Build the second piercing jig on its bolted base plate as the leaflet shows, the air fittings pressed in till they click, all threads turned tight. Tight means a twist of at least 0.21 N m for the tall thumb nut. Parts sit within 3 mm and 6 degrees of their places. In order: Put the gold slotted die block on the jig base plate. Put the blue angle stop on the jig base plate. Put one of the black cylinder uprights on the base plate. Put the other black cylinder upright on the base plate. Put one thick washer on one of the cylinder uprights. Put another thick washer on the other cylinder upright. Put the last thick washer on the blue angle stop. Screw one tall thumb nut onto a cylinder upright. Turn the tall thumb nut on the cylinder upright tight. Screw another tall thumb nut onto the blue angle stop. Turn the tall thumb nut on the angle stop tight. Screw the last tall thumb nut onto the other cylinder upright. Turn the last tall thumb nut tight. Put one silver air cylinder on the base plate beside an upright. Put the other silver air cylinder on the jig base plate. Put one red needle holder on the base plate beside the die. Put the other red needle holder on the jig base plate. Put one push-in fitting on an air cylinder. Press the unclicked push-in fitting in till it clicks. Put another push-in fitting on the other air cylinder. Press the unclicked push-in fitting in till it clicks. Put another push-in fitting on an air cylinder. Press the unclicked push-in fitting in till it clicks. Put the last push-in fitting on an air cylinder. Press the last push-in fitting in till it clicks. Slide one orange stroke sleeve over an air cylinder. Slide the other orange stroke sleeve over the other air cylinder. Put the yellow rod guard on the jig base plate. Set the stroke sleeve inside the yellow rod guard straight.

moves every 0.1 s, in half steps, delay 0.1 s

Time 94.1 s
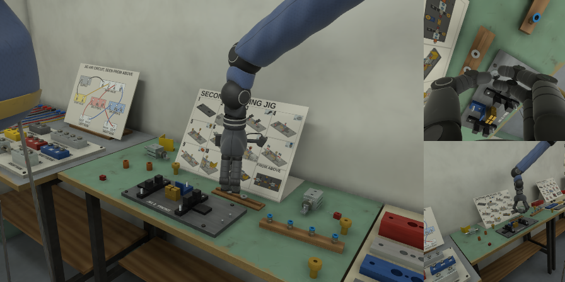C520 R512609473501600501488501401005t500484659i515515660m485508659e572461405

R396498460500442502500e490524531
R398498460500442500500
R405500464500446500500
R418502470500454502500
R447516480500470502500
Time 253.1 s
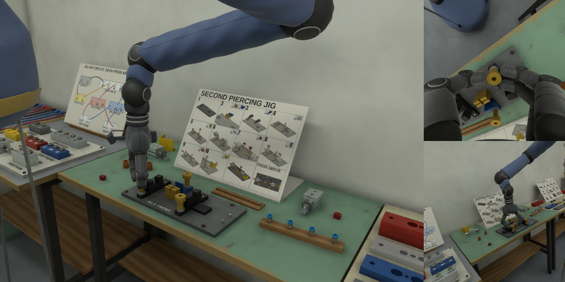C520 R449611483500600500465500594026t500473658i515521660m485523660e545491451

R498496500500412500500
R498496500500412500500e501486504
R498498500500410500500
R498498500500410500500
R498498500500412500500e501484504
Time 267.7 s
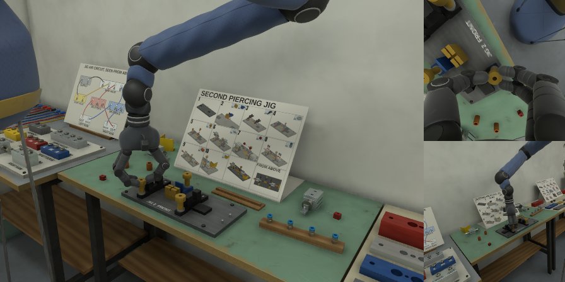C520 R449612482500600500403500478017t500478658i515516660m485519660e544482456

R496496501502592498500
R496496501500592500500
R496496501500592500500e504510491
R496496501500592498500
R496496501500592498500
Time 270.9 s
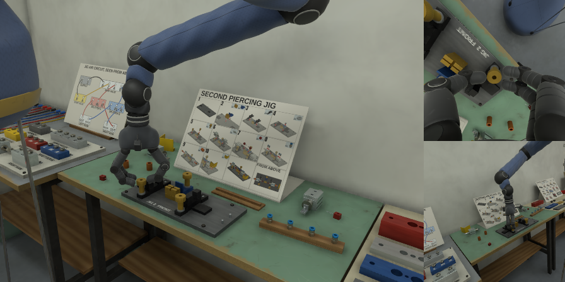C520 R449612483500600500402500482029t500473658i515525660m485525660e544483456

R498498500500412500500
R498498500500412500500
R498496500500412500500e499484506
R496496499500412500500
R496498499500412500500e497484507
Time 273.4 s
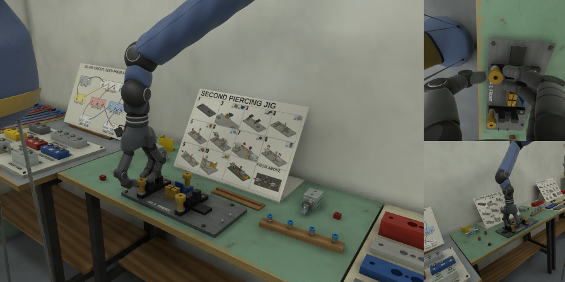C520 R449611482500600501559500581029t500473658i515525660m485525660e535461471

R496498499500502500500i500495500m500495500
R498498500500506500500t500505500i500495500m500495500
R498496500500512500500t500498500i500495500m500495500
R498496500500528500500i500495500m500501500
R496498499500548498500t500502499i500498499m500498499
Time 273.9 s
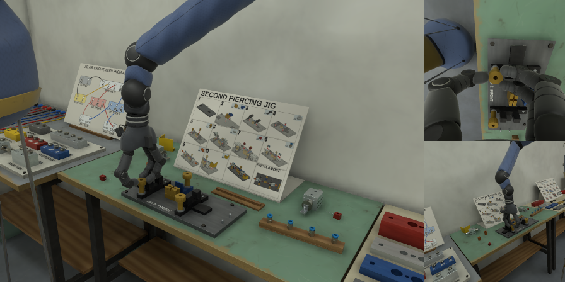C520 R449611483500600500563500578020t500478659i515519660m485520660e536461470

R496498497500570498500t500510495i500493496m500492496e510512492
R496498497500584500500t500516491i500488493m500486493
R496498497500590500500t500516491i500486492m500484492
R496498497500592500500t500516492i500485492m500482492e513518484
R496498497500592500500
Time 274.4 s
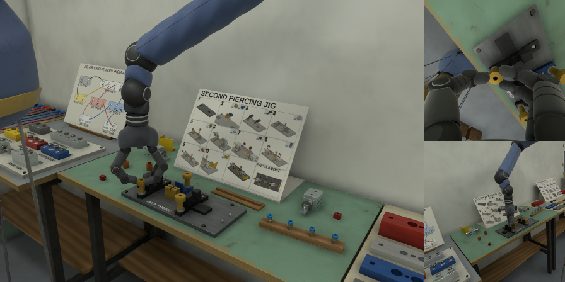C520 R449611483500600500598500521016t500480657i515517660m485520660e538465468

R496498497500594498500t500516491
R497498495500592498500i500484491m500482491
R495498495502592500500e514520480
R495498495502592500500
R495498495502592500500
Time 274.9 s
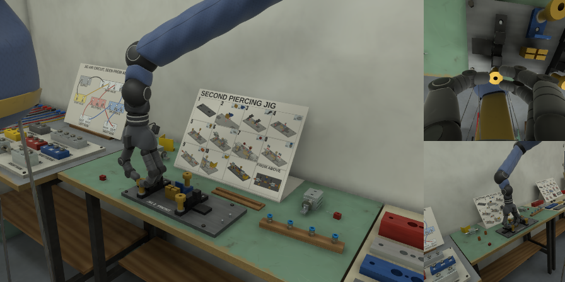C520 R449611484500600500577500437016t500480657i515517661m485520661e540470465

R495498495502592500500e509518483
R493498497500592500500
R493498497500594500500
R493498497500594498500
R493498497500592498500e506518489
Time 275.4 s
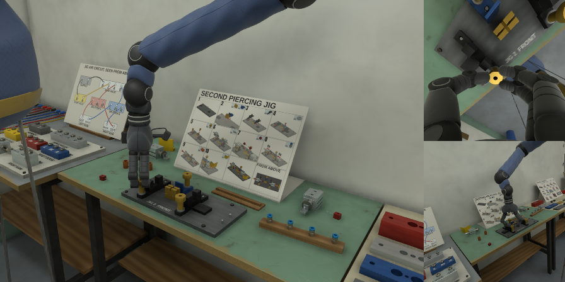C520 R450611483500600500490500401016t500480658i515517661m485520661e543477460

R492498499502592498500e508516487
R492498499502592498500e507518487
R492498499500592500500e505518487
R492498499500592500500e507516487
R492498500500592498500e506518489
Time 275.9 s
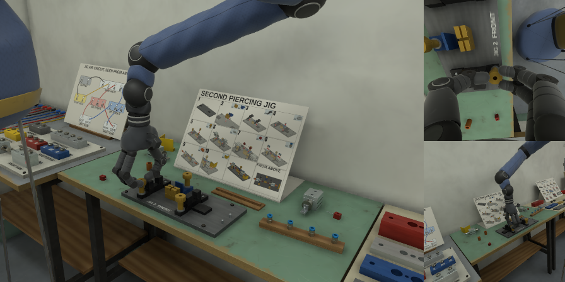C520 R450611483500600500422500438016t500480658i515516661m485520661e544480457

R492498500500592498500e504520489
R494498501502594498500e504516489
R494498501500594498500
R494498501500592500500
R494498501500592500500e505516487
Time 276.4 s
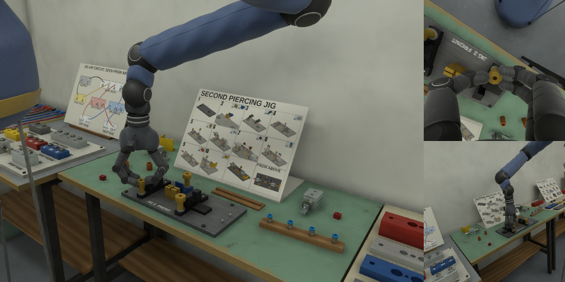C520 R449611482500600500403500523016t500479658i515516661m485519661e545485455

R496498501500592498500
R496498501500594498500e501512492
R496498501500590500500
R498498502500568500500
R500498502500544498500t500517491i500490492m500481489
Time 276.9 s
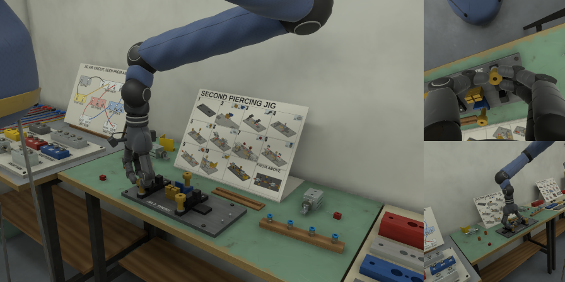C520 R449611482500600500455500589015t500479658i515513660m485521661e545489452

R500498502500534498500
R500498502500534500500i500493495m500480489e505498495
R502498500500534500500i500495498
R502498500500532500500
R502498500500528500500i500497499m500479488
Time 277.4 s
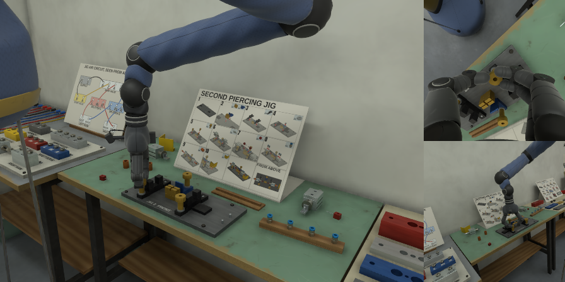C520 R448611482500600500488500599012t500480658i515509656m485522661e545490452

R502500500500524500500
R502500500500524498500i500499500m500479487
R498498498500492500500
Rt500519489i500498501m500475486
hold
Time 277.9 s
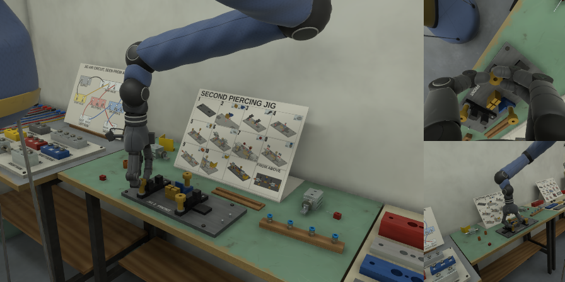C520 R448611482500600500502500600011t500481658i515507656m485522661e545491452

hold
hold
R498502500500508498500
R498504500500516498500
R498504500502512498500i500498501m500474484
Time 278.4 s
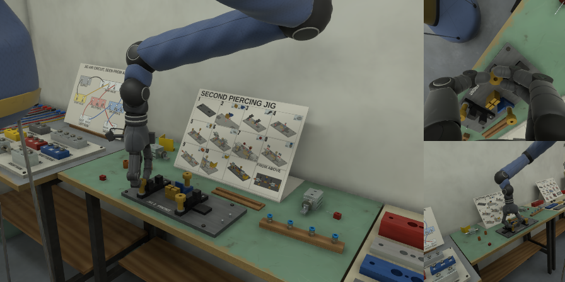C520 R448611482500600500504500600011t500481659i515507656m485522662e545491452

hold
R498504500500502500500i500500502
hold
hold
R498498500500500500500
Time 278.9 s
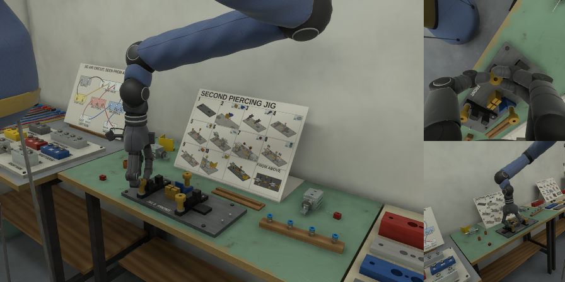C520 R448611482500600500507500600011t500481659i515507656m485522662e545492452

Rt500519488i500501503m500473483
hold
hold
R498498498500500500500
Ri500502504
hold
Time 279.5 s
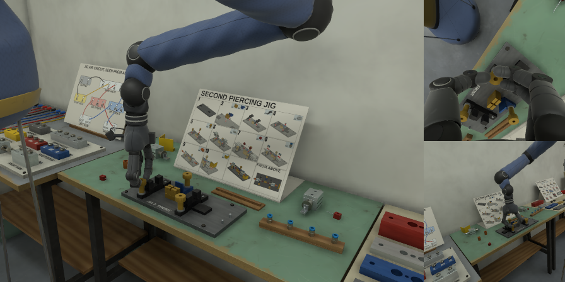C520 R448611482500600500506501600011t500481659i515507657m485522662e545491451

hold
Rt500518488i500502504m500477487
R498500500t500509495i500501502m500486493
R498504500502504498500t500499500i500499500m500499500
Rt500498500i500502500m500502500
R498504500t500497500i500504500m500503500
Rt500496500i500505501m500504500
Rt500492500i500517503m500508499
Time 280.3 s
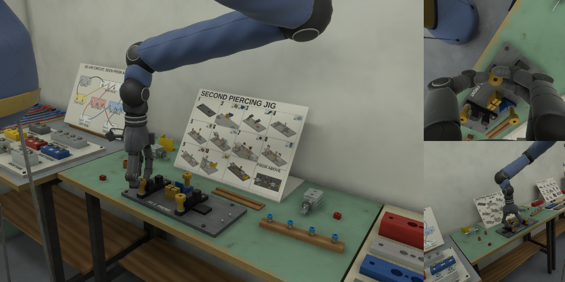C520 R448611482500600500508500600016t500478659i515508655m485525662e545492451

Rt500485499i500530504m500514503
Rt500485503i500536508m500514507
Rt500491504i500519506m500511507
Ri500504504m500511507
Ri500496501m500512506
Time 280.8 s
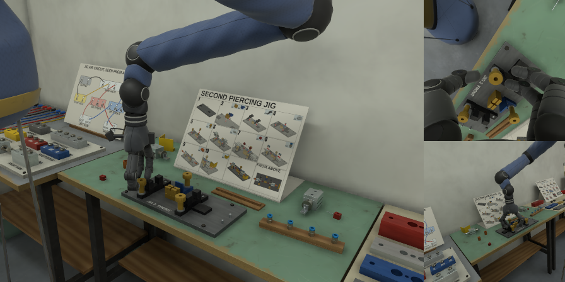C520 R448611482500600501508499600053t500462662i515542663m485533664e545492451

Rm500513506
R498492500m500515506e504484503
R498470500m500516506e503454515
R521462496498494500500m500512503e519442497
R557466488500486498500m500496496
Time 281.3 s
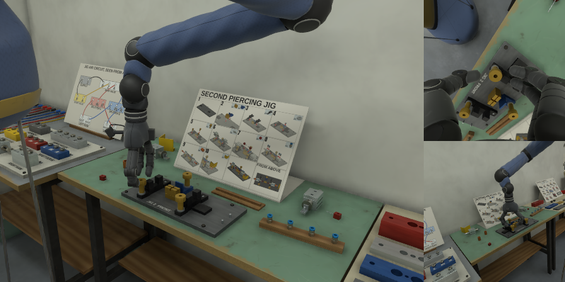C520 R449607483500600501507499600058t500462663i515538664m485547671e545487454

R589480480502480498500m500490493
R610490478502476498500m500490494
R618496479502474498500e569468383
R617498481504472499500e562466377
R615498483505472497500
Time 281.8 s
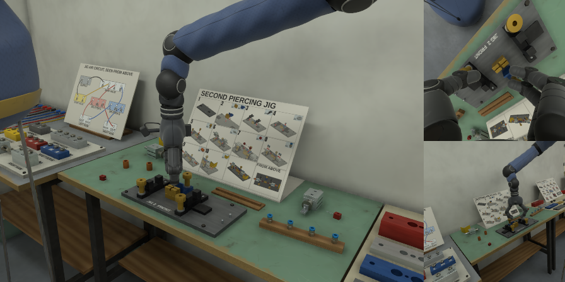C520 R477604478502600504485497599053t500462663i515538664m485538664e561477431

R614496481505474497500
R614496481504474499500
R616498479506474499500
R618498477506474499500
R620496480506474499500
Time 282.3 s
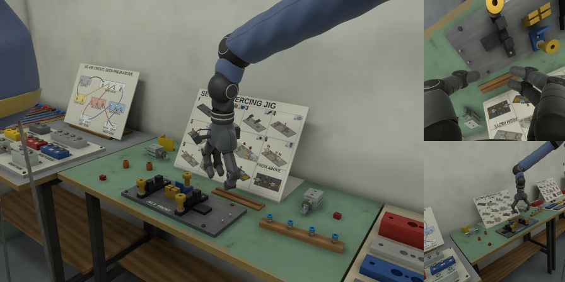C520 R510604472502600509460493592053t500462663i515538664m485537664e573470397

R619496482506474499500
R619496482506474499500
R619496486506472499500
R619496494506472499500e501480441
R618496510506472499500
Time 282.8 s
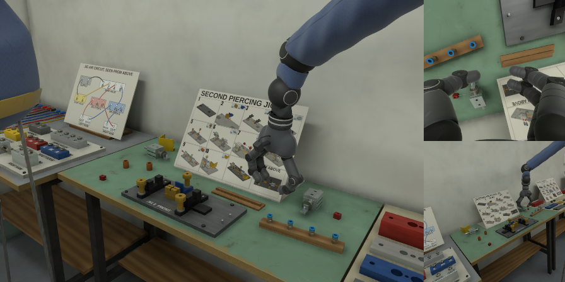C520 R545604468499599513438489577053t500462663i515537664m485537664e576465369

R615496530506470499500
R599498545506472501500
R580500562506474501500
R553510555504482499500
R524528533503492496500
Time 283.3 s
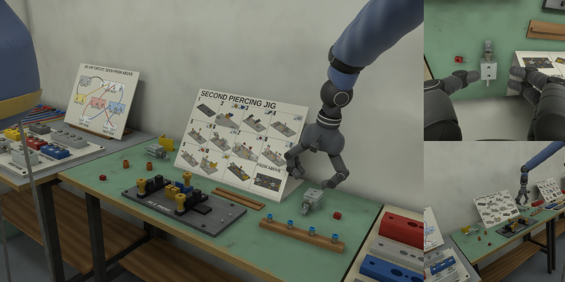C520 R573604480493598517420484558053t500462663i515537664m485537664e576463369

R508528514500496498500
R500512502
hold
hold
hold
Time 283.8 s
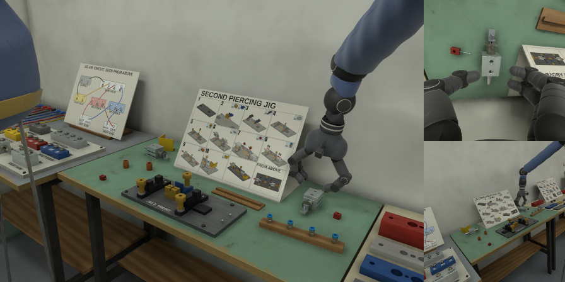C520 R575609482493598517418484555053t500462663i515537664m485537664e575466375

hold
hold
hold
hold
R501520496502502498500t500502498i500499500e499504514
R503544496t500503500i500496499m500496499
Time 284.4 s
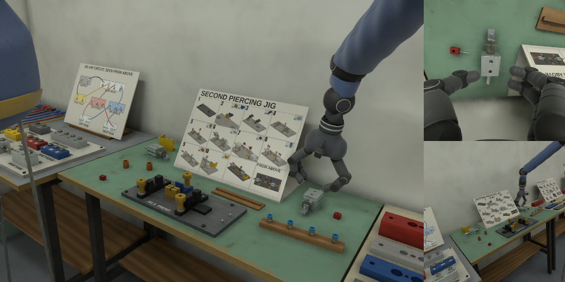C520 R575610483493598518418484555053t500462663i515537664m485537664e575466375

R502548498500502500500t500500499i500498497m500498497
R498540498t500501500i500498499m500498499
R498520498t500506498i500495499m500496499
R496504497t500501500i500500499m500500499
Rt500503499i500497498m500497498
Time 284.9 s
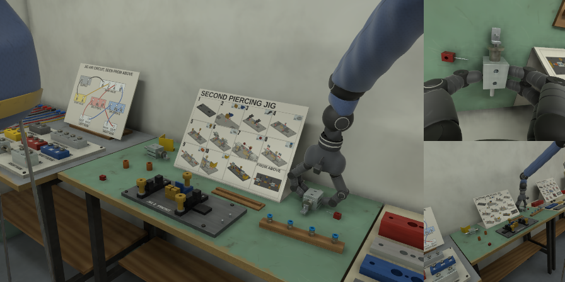C520 R576621482493598517419485557044t500467661i515533662m485533662e575469380

Rt500497499i500503499m500502499
Rt500501498i500495499m500498499
R498496500t500507499m500494500
Rt500503499m500494500
Ri500500499m500495500
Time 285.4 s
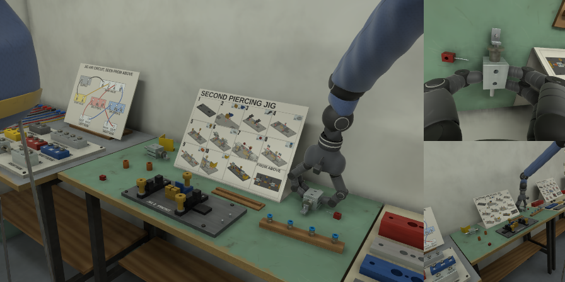C520 R576621482494598518419485556039t500468659i515530660m485530661e575469380

Rt500507497i500494498m500495498
Rt500515493i500488495m500490495
Rt500520490i500484493m500485492
Ri500485494
Rt500521490i500485495m500486494
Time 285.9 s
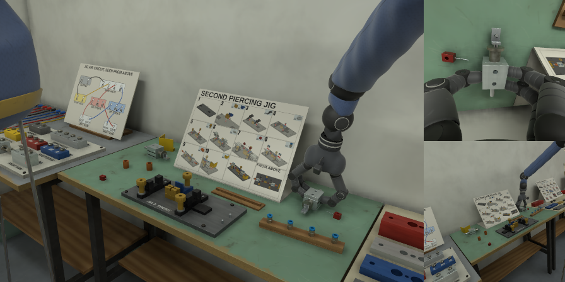C520 R576621482494598518419485556036t500469659i515527658m485528659e575469380

hold
hold
R497476493502502500500
R493456484504502503500
R473454458509498508500
R448460439512492510500
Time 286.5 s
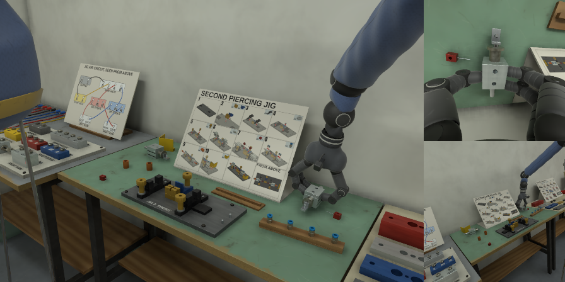C520 R576616481493598519420483557036t500469660i515528659m485528659e575467375

R413462451509480508500
R384464480504468503500
R372470500498460498500e502496523
R370474508496458497500
R371472513496456497500
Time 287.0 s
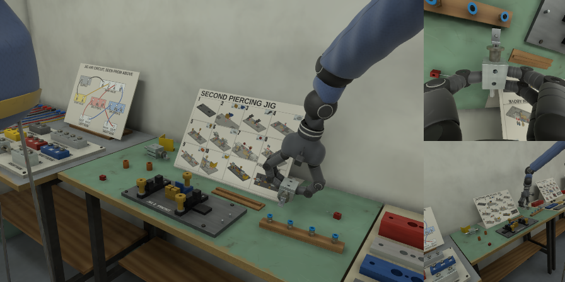C520 R551607472485596522410478536036t500469660i515528659m485527659e575464364

R371472506494454497500
R369472504494450497500t500521488i500486495m500487496
R371474506494446499500e496506589
R371476515492440500500e491502614
R375478525489440502500e481512633
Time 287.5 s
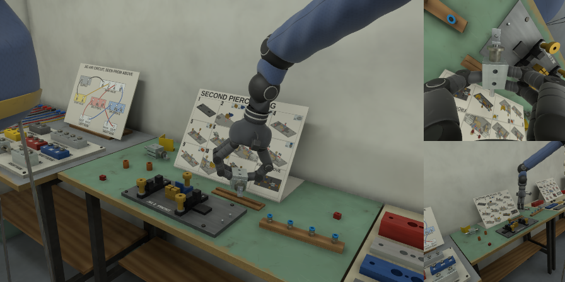C520 R515601474481598510402482493036t500469659i515528659m485528659e575465381

R388482542487446502500e473534633
R402484555488452500500e465540634
R411488565490456500500e453528644
R414490578492462499500
R411496575494464497500
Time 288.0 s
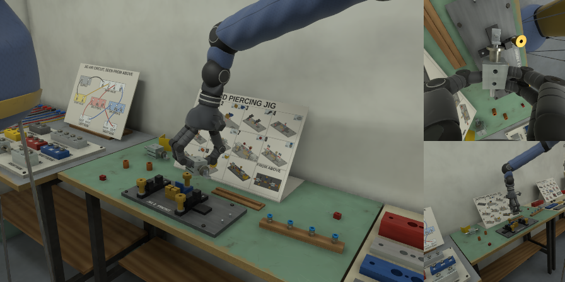C520 R486597486480598491417478448036t500469659i515528659m485528659e567472418

R395506560502466498500
R387516540510468500500e444524591
R392522512516474501500e458522561
R407524497518482503500
R435526488513488505500
